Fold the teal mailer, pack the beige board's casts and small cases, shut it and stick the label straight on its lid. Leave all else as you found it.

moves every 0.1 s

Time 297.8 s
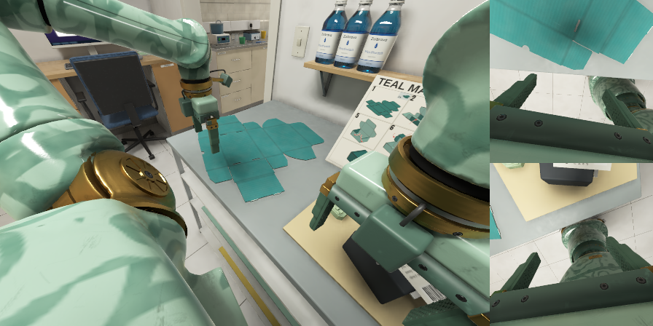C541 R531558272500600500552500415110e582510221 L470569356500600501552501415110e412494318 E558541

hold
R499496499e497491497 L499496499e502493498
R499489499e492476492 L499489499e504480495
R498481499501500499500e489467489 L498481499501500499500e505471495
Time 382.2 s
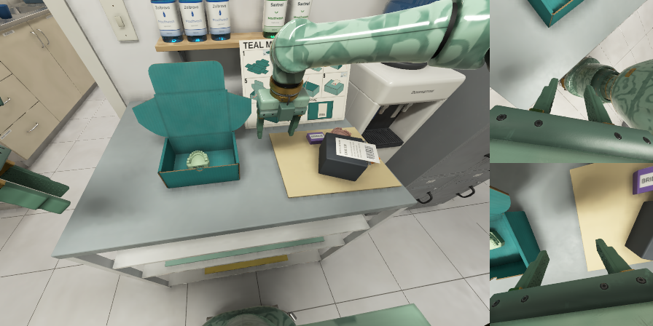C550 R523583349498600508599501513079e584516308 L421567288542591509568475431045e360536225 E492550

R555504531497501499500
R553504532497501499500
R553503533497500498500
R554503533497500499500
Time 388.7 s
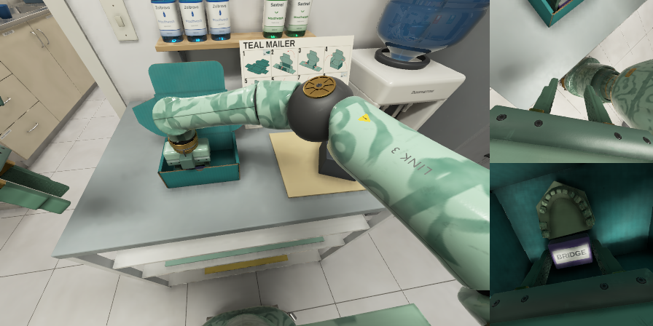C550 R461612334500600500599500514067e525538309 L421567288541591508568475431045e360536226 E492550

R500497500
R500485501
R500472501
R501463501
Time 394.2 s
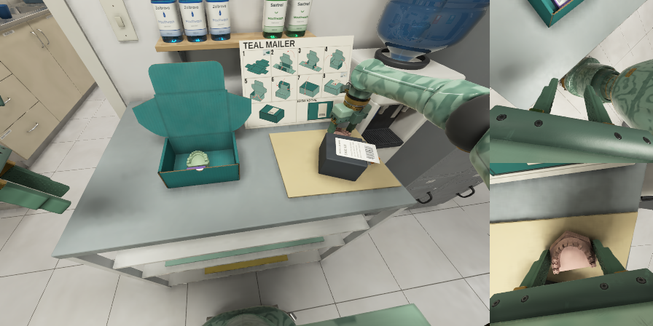C550 R585611378500600500597500526069e593544308 L421567288541591508568475431045e360536225 E492550

hold
hold
R500499499500500500494
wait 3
R500490500
R500479500
R500468501
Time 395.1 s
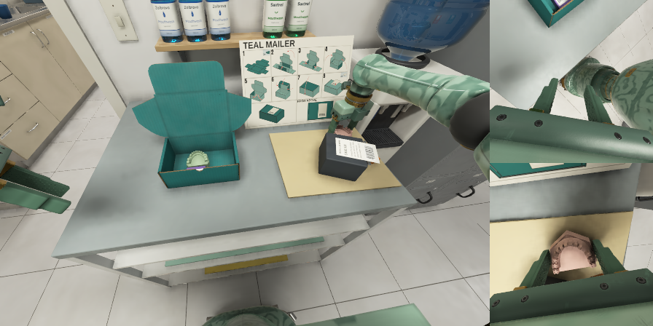C550 R585607378500600500597500526069e594541307 L421567288541591508568475431045e360536225 E492550

R501461502
R501460502
R498462501500499500500
R483469494500490500500e503482496
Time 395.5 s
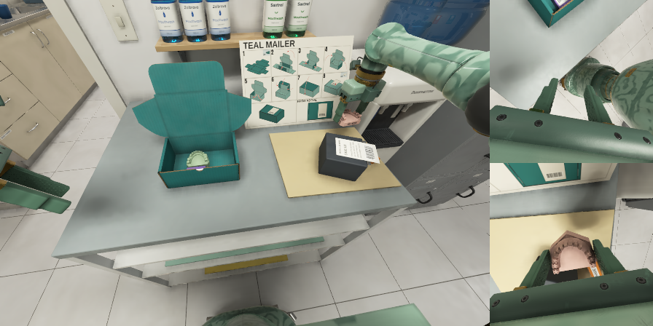C550 R585590379500600500596500526069e593534307 L421567288541591508568475431045e360536225 E492550

R466478485500480500500e508484494
R456488478500478500500
R449496473500479500500
R447500471499480500500
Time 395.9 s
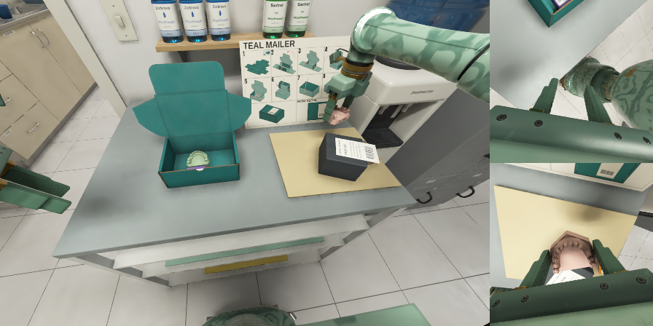C550 R567584371501600501584499554069e597529305 L421567289541591508568475431045e360536226 E492550

R446500471499480501500
R445500471499480501500
R446500471499480501500
R446500471499480501500
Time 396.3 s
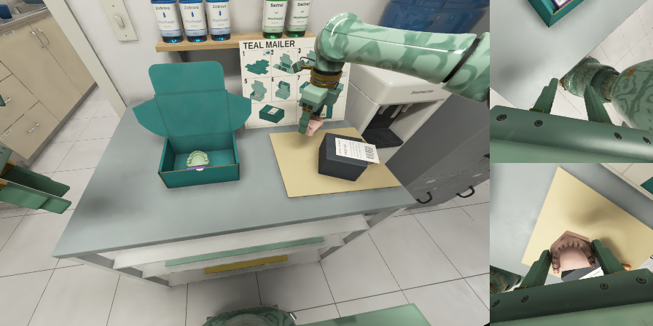C550 R543584358500600500564500577069e593528307 L421567288541591508568475431045e360536226 E492550

R446501471500480500500e477494510
R445501473500480500500
R445500476500480501500
R443500482499480501500
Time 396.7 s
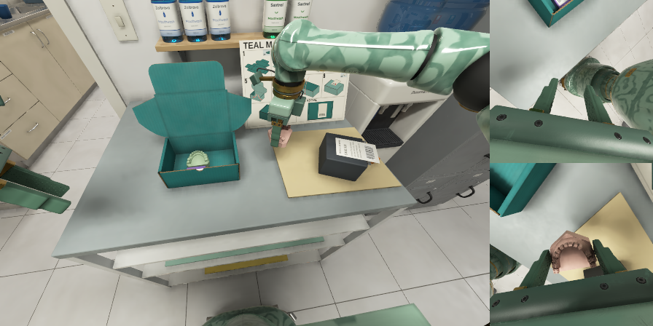C550 R519585347500600500537499593069e582527311 L421567288541591508568475431045e360536226 E492550

R441501489499479500500
R440502494500479500500
R440504496501479501500
R441506496501478501500
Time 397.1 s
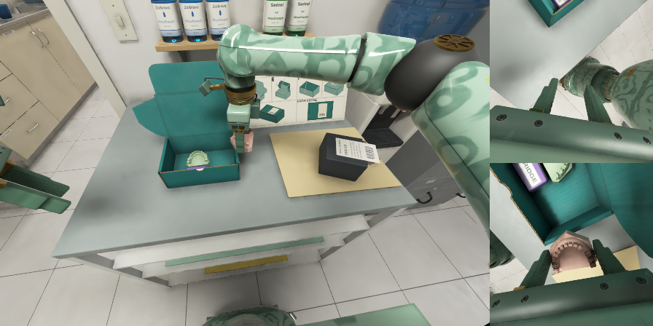C550 R493586343501600500505500600069e558530315 L421567288541591508568475431045e360536226 E492550

R446511496501480501500
R466525499500488501500
R489538502
R500543503
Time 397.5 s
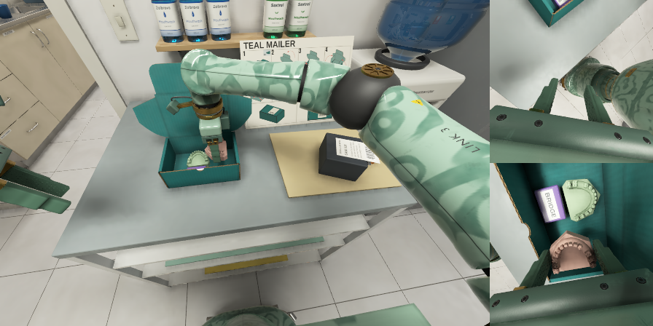C550 R477597343501600499486501599069e543539315 L421567288541591508568475431045e360536226 E492550

R502542502
R501532500
R501520500
R501509500
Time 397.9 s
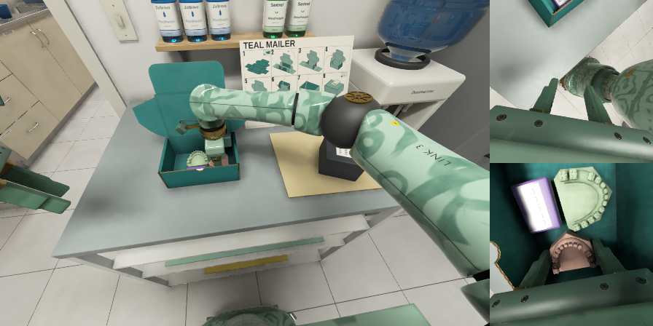C550 R477611344500600500486500599069e542548314 L421567288541591508568475431045e360536225 E492550

hold
hold
hold
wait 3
R501499500
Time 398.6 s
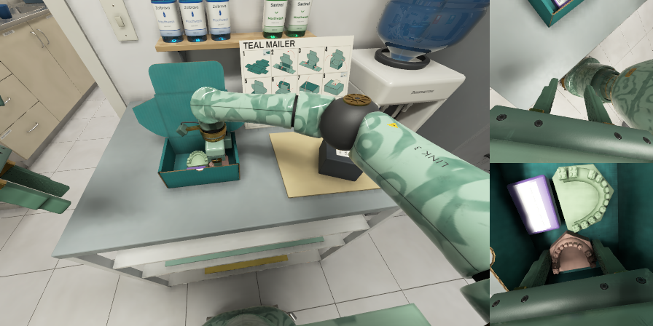C550 R477612344500600500486500599069e542548314 L421567288541591508568475431045e360536225 E492550

hold
hold
R500499499
R500499499500499500510
R500499499500499500507
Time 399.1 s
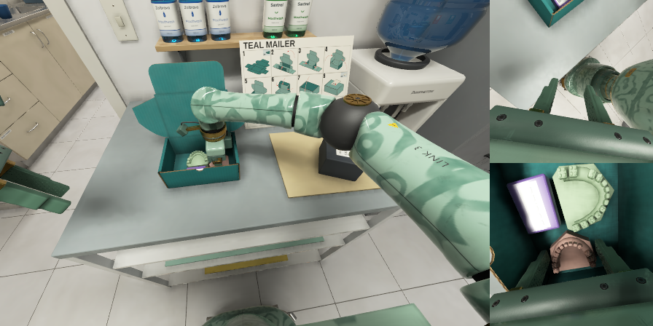C550 R478612344500600500485500599079e542548314 L421567288541591508568475431045e360536225 E492550

hold
hold
R500498500
R501486500
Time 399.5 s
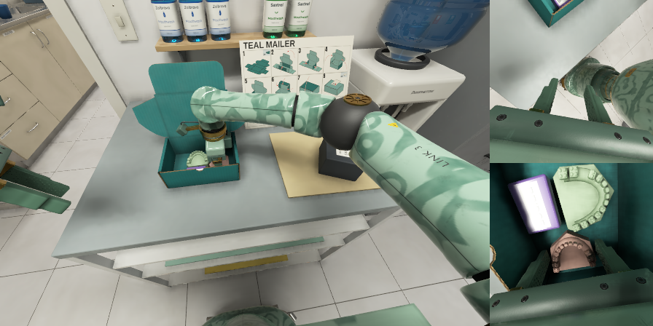C550 R478611344500600500485500599076e542548314 L421567288541591508568475431045e360536225 E492550

R501472499
R501463497
R501459496
R501458496
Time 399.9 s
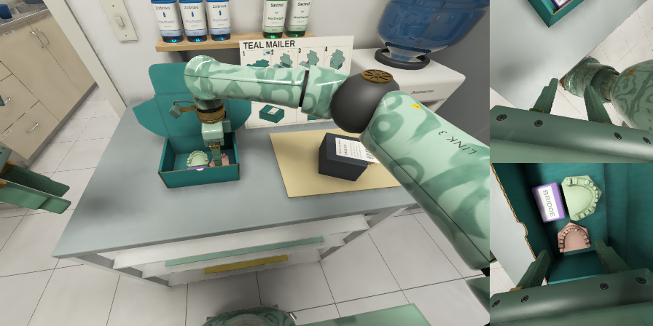C550 R478594343500600500485500599076e544539315 L421567288542591508568475431045e360536226 E492550

R505460496
R527472499500498501500
R551485502500496502500
R563493505499495503500
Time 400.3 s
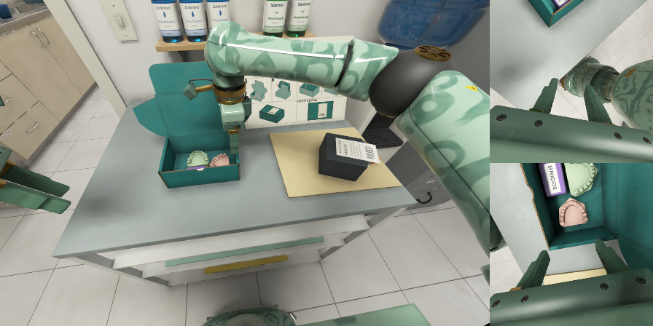C550 R493584343497600501481499598076e557532316 L421567288542591508568475431045e360536225 E492550

R564497506498495502500
R562500507498495502500
R562501508499495502504
R564502507499496502500
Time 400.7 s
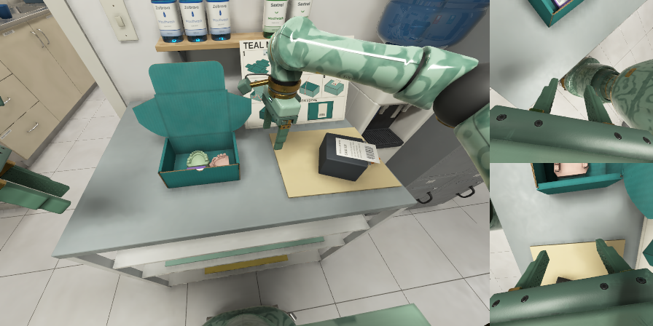C550 R520583346494600499474499597080e583535312 L421567288542591508568475431045e360536225 E492550

R564502506498496502503
R563502506498495502500
R563502507499495502500
R563503506499496502500
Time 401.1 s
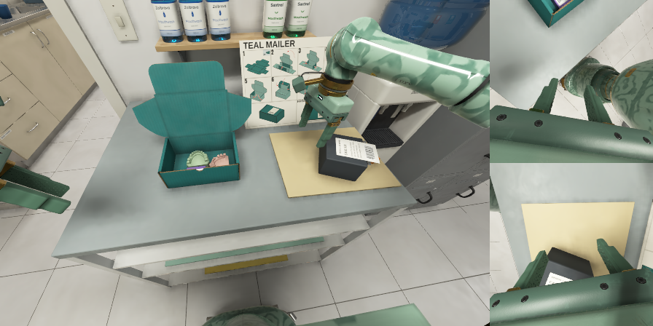C550 R548584349490599497467500594082e603538302 L421567288542591508568475431045e360536225 E492550

R563502506499496501504
R562501506499496501500
R562501506499495502500
R562502506499495502500e517500482
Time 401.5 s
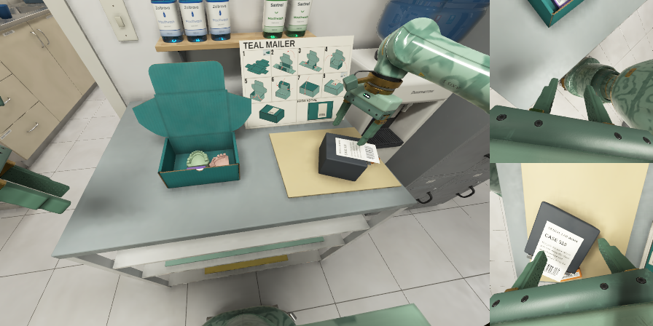C550 R576585351487599494460500592086e614540292 L421567288542591509568475431045e360536225 E492550

R563502506499496502504
R562501506499496502500
R558501505500496501500
R535501503
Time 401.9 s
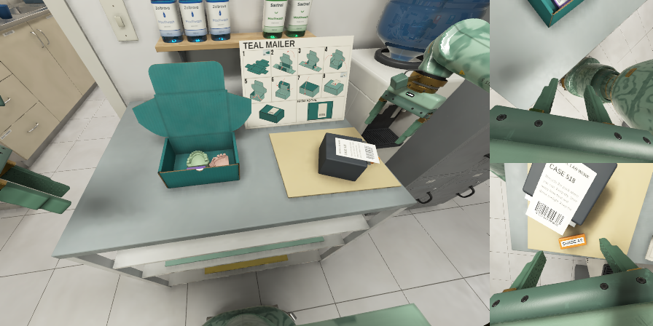C550 R602586354484598492455500589090e619541287 L421567288541591508568475431045e360536225 E492550

R511500501
R500499500500500499500
hold
R499503500
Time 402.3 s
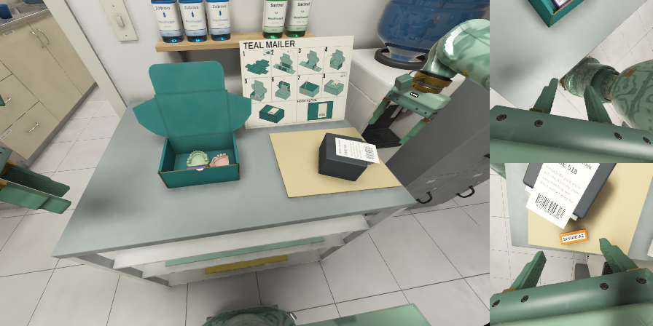C550 R603586354485599492455500589090e619541287 L421567288541591508568475431045e360536226 E492550

R499519502500501500500
R499536504
R499544503500501500500
R500543501
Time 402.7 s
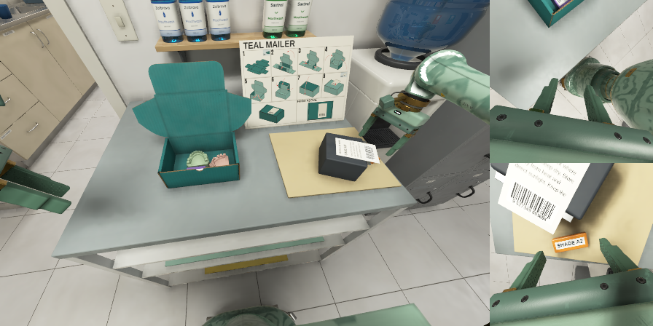C550 R603602355485598492456501590090e618546288 L421567288541591508568475431045e360536225 E492550

R500533499
R500521499
R500511499
R500505499
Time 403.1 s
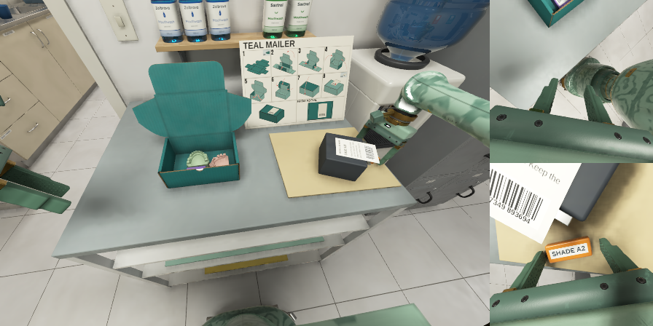C550 R603611355485598492456500590090e617551288 L421567288541591508568475431045e360536226 E492550

R500502500
hold
hold
R500499499500500500477
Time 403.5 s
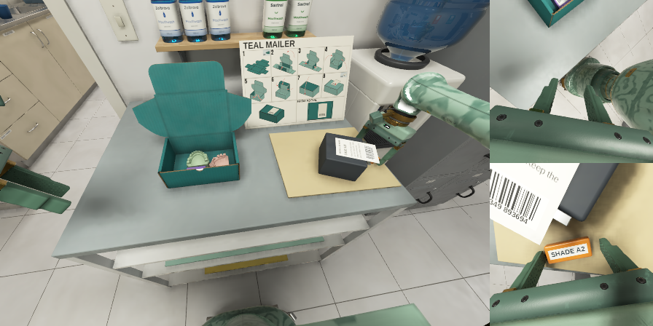C550 R603611355485599492456500590089e617551288 L421567288541591508568475431045e360536226 E492550

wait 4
R500499500500500500496
hold
hold
R500500499
R500498499
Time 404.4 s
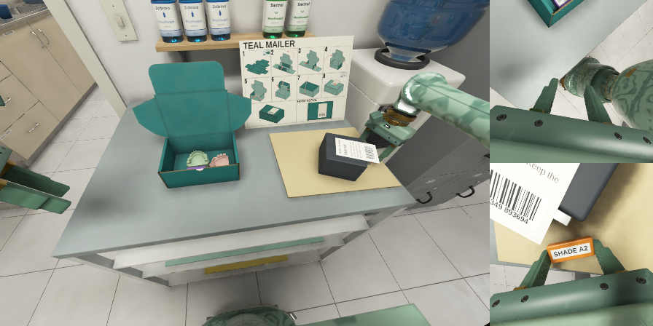C550 R603611355485599492456500590069e617551288 L421567288541591508568475431045e360536226 E492550

R500490499
R500480500
R501470501e502485500
R502463501
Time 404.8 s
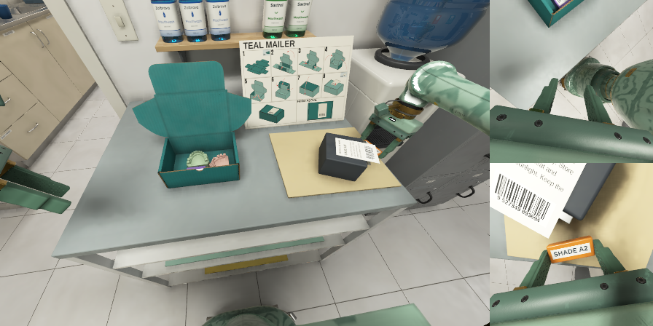C550 R603603355485599492456500590069e618547288 L421567288541591508568475431045e360536226 E492550

R503460501
R499461500
R481469498500502500500
R462479496500503500500
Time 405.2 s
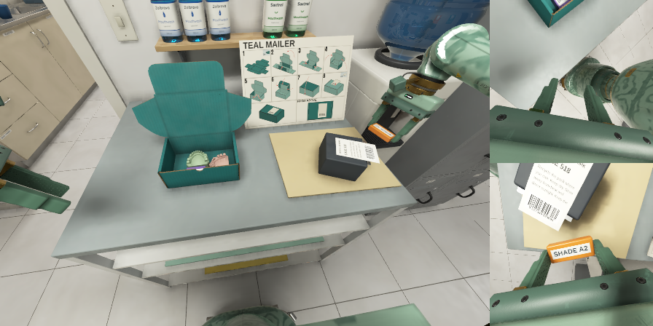C550 R600587355485599493458500591069e618541288 L421567288541591508568475431045e360536226 E492550

R449490494500503500500
R442497492500503501500
R440499491500503501500
R440500491500503501500
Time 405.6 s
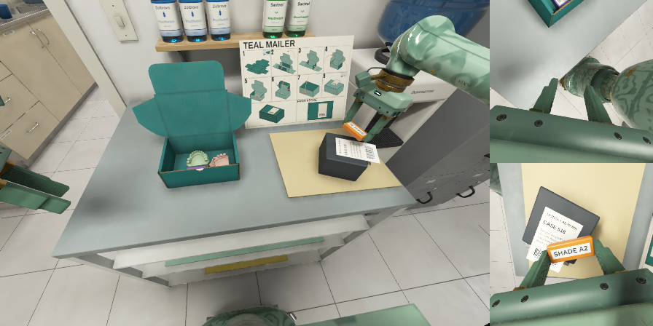C550 R576584352484599494462500592069e615540291 L421567288541591508568475431045e360536226 E492550

R440500491500504500500
R440500491500503500500
R440500492500503501500e476495520
R440500492500503501500
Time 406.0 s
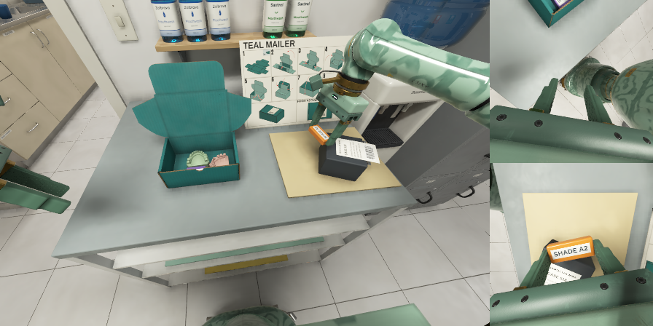C550 R549585349484599494467500594069e606539299 L421567288541591508568475431045e360536226 E492550

R440499491500503501500
R440500491500503501500
R440500492500503501500
R440500493500503500500
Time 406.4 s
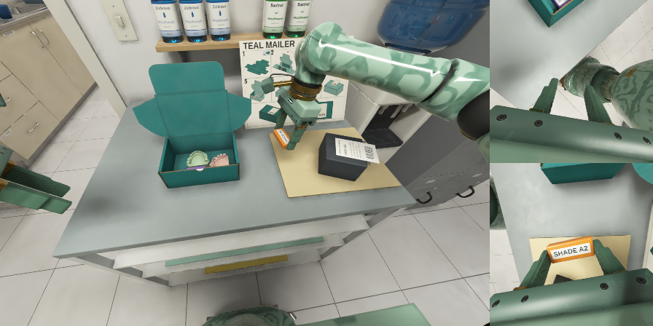C550 R522585345483598495471500596069e591538309 L421568289541591508568475431045e360536226 E492550

R440501496500503500500
R440501497501504501500
R440502497501504501500
R440502496501503501500
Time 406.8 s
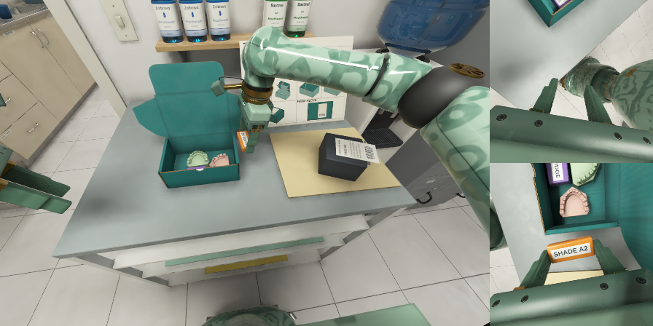C550 R495586344483599495477501597069e569537315 L421567289541591508568475431045e360536226 E492550

R440502495501503500500
R441503494501504500500
R441503493501503501500
R440503493500503501500
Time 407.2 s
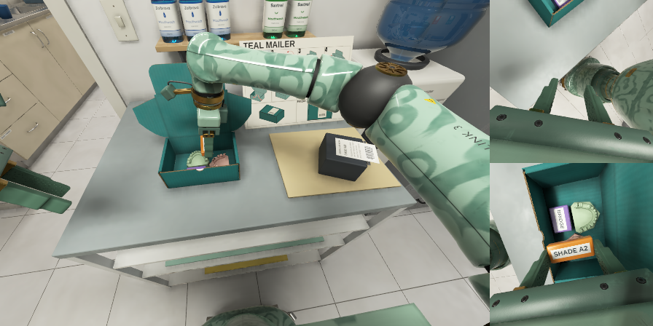C550 R469587341484599496481500598069e544537315 L421568289541591508568475431045e360536226 E492550

R440503493500503501500
R444506494501503501500
R466520498
R489536503
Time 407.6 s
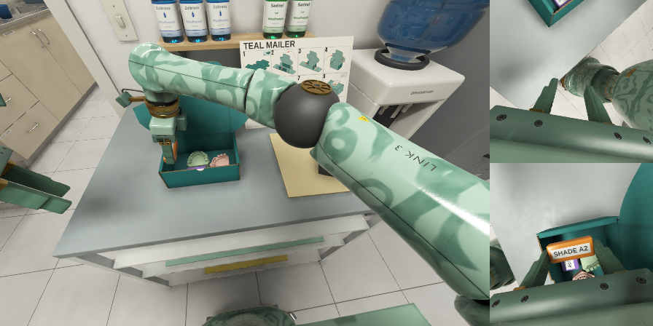C550 R447592339484599497485501599069e519540306 L421568289541591509568475431045e361536226 E492550

R500544504
R502543503
R501532501e499514498
R501520500e499508499
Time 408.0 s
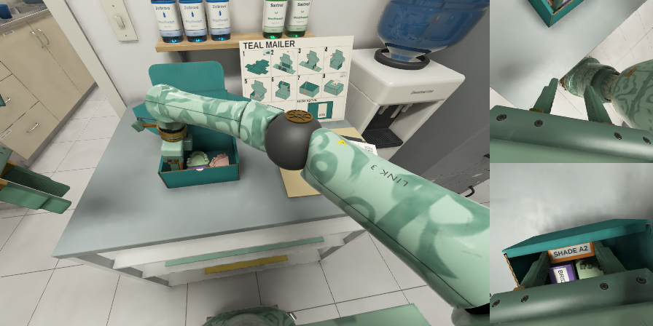C550 R446610340483598497485500599069e517549304 L421567288541591508568475431045e360536226 E492550

R501509500e500504499
hold
hold
hold
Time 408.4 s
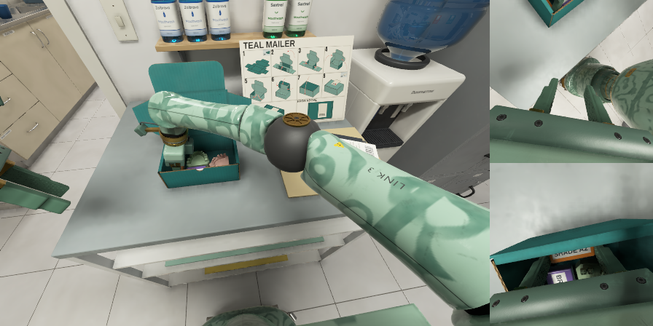C550 R446612340483598497485500599069e517550303 L421567288541591509568475431045e360536226 E492550

R501499500500500500510 L497499514503504498500
R501497500500500500507 L493499529507507497500
R500486501 L492500534508508496500
R500472501 L492499534509509496497
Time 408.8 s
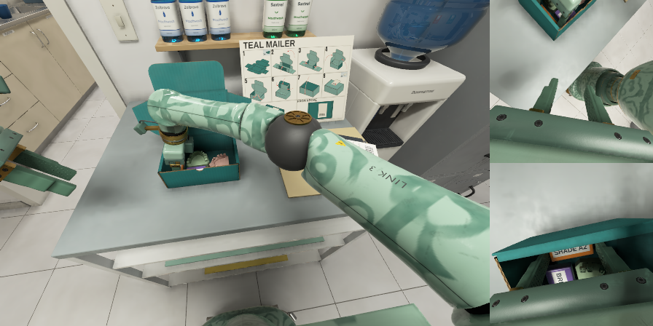C550 R446609340483598497485500599076e517549304 L418567298546588511561478424045e361537230 E492550

R501462498 L492498533509509496500
R501459496 L492498534509508497500
R502458496 L493499534509508497500
R505459497500500500495 L493499534509509496500
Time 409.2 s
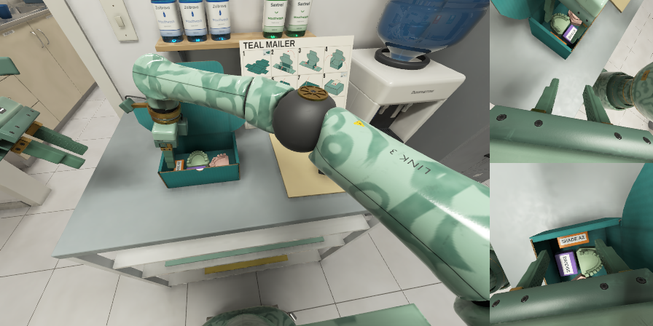C550 R447592339483598498485500599076e520540306 L415566313553584515549485414042e362539239 E492550

R523467501501500501500 L492498533509508496500
R543475507501500503496e555485522 L492498533509508496500
R553478510500500504500e564487519 L494498534509508497500
R554479509500500503495 L493498534509508497500
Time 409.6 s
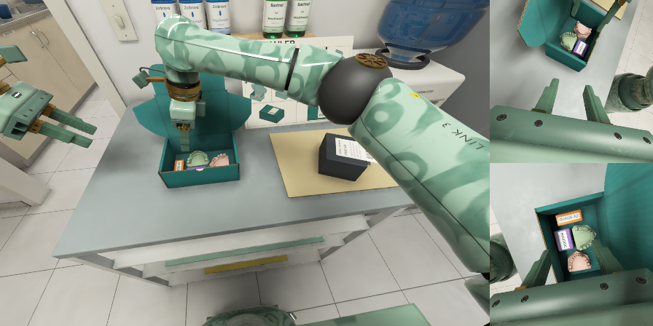C550 R462579341479598500486497599067e540533314 L411566328560578518536494407042e365541250 E492550

R553479509501500503500 L491499533508509496500
R553479510501500503493 L492499533508509496500e515502528
R552479514501499504500 L493498534509508496500e517501529
R548477520501499505490 L494498534509507497500e520501531
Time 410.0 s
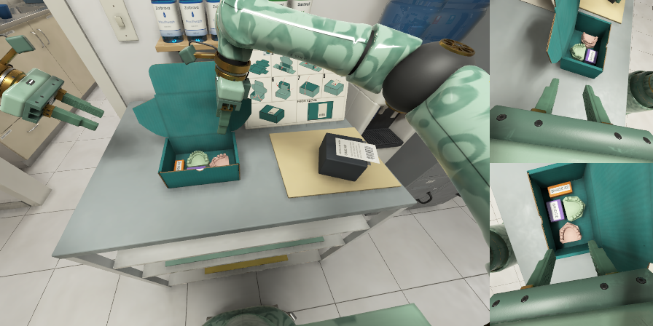C550 R485570346473596502485494599055e564530315 L407565343567572518523504403042e372543263 E492550

R542477530502500506500 L500503532508507497500e523503532
R534479539502500507494 L507505530507506498500e526507531
R518488547502499506500 L517510524504503499500e523512525
R503498549502499505500 L522512517e517513516
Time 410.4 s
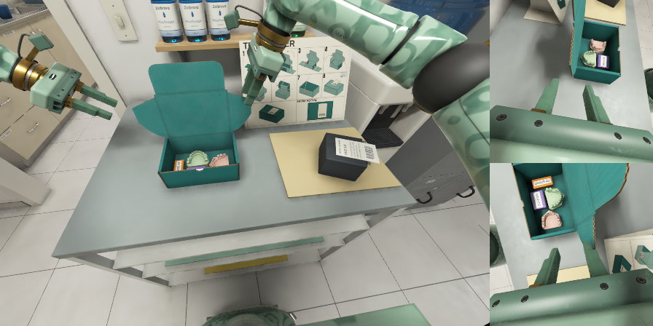C550 R499561363463593504485490598039e571530314 L410568356571568518514512402042e382546276 E492550

R497502530 L514508509
R498501509 L505502503
R500499500
R500500499501501500500
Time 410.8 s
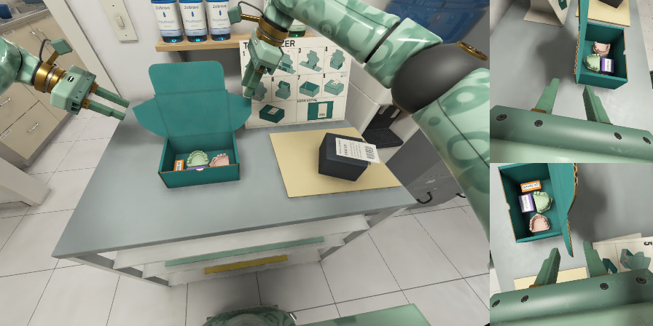C550 R499561370461592505485488598039e565531315 L414570359571568519514512402042e385547278 E492550

R500501500
hold
R500501499500500500494 L501500499500500500495
R497510498496500500500 L507505499498500500500
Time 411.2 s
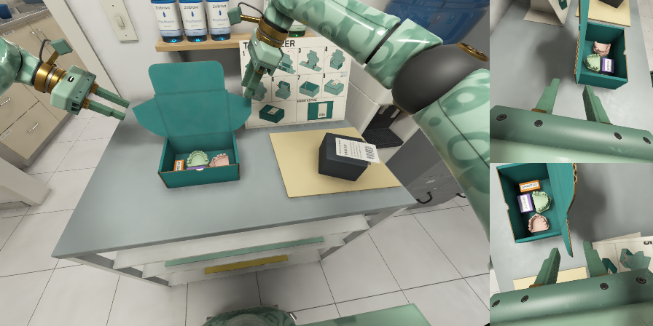C550 R499562370461592506486488598034e566531315 L414570358571568519514512402036e385548278 E492550

R493520497493500499494 L513511500496500499494
R492523493492500498500 L516514501495500499500
R493520489493500499494 L516513500495500499494
R496511491 L517512497495500499500
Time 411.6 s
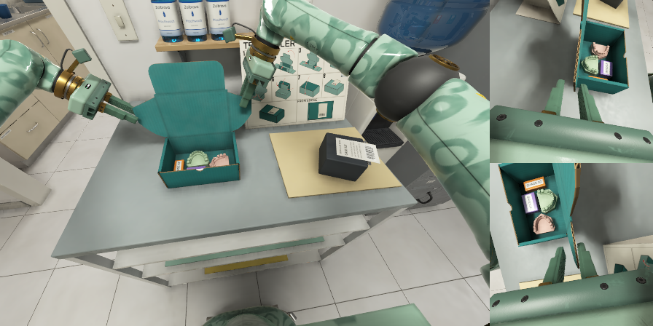C550 R496571368463593495486499599022e561535316 L421576359572568514515505401024e388550280 E492550

R500503496499500500494 L515511495495500499494
L509506496497500500500
R500499500500500500494 L503501498499500500494
hold
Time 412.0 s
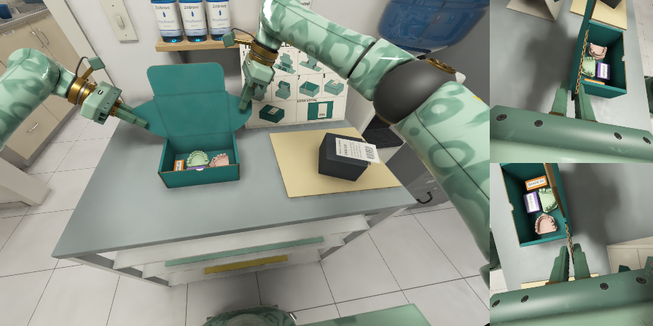C550 R495572367463593494486500599009e561536316 L425579358572568511515500401012e389552280 E492550

R500499499500500500497 L500499499500500500496
hold
R500499499501500500497 L500499499500500500497
hold
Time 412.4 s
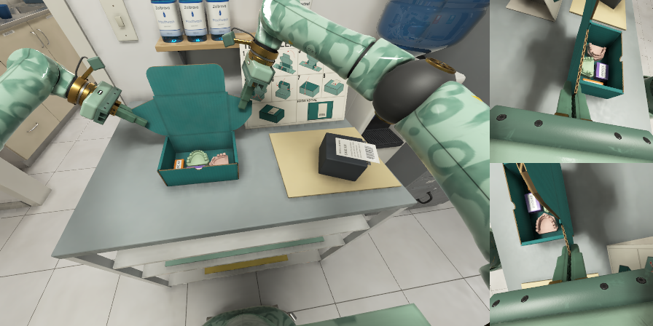C550 R495572367463593494486500599003e561536316 L425579358572568511515500401003e389552280 E492550

hold
hold
R500499499500501500500 L500500499500498500497
R500499496500511500504 L501499495500489500500
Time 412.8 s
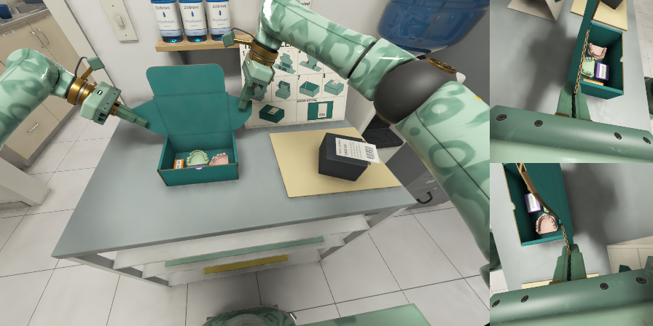C550 R495572367463593495489501599002e561536316 L425579357572568513518500402002e388552279 E492550

R500499492501521500500 L503499491500479500500
R500499489501525500500 L504499488500475500504
R499499489500526500500 L505499488499474500500
R498499490500526500500 L506499489499474500500
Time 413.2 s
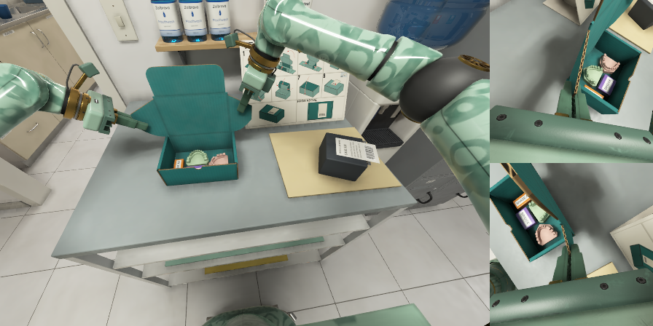C550 R495572363464593510527500596003e571534315 L426579353561568540555500416003e375555264 E492550

R497499490500526500500e510487497 L507499490499475500500e484491476
R497499490500526500500 L508499490499475500500
R496500491500526500500 L509499491499475500500
R495500492501526500500 L510500492500476500500
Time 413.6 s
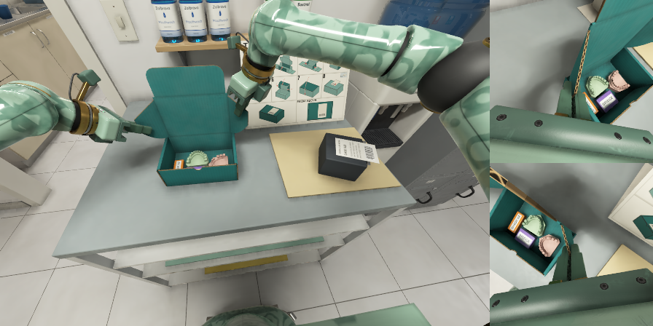C550 R493573359470593524563500578003e574529314 L430579349540568561583501445003e369552256 E492550

R494500492501526500500 L511500493500476500500
R494500493501526500500 L511501494500475499500
R493500494501526500500 L511501496500475499500
R493500494501525500500 L511501497500476499500
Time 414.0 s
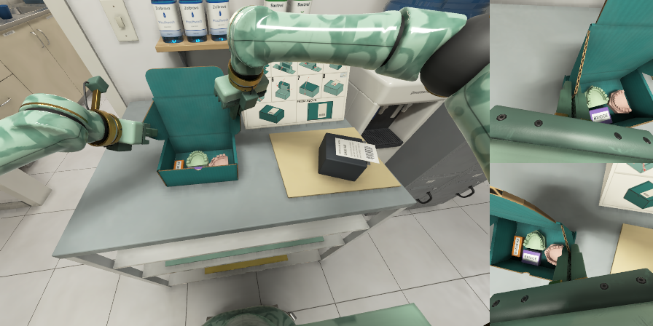C550 R491573356482592535589499547003e569522314 L434579347513566574598501481003e371553259 E492550

R492500495502525501500 L511502498500475499500
R492501494504525502500 L511503498503475499500
R493502493506524502500 L511504498506476499500
R494505490511521503500 L510507496511479499500
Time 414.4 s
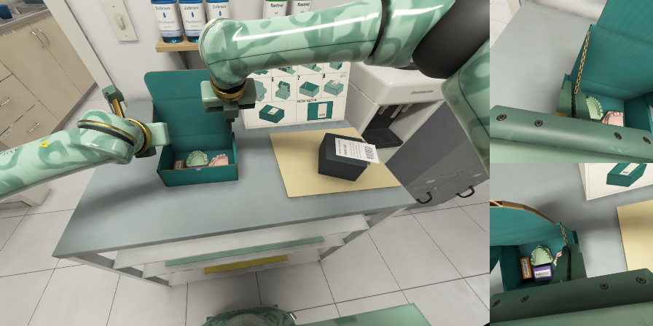C550 R487574353495588547599500510003e561516312 L438580346485559579598499519003e380557271 E492550

R496507487516516505500 L508509494516484500500e518522512
R500511485520508505500 L504511492520492501500e508523499
R502513485523500503500 L501513492522499503500e499522488
R504515486524495501500 L498514492523505506500e492515483
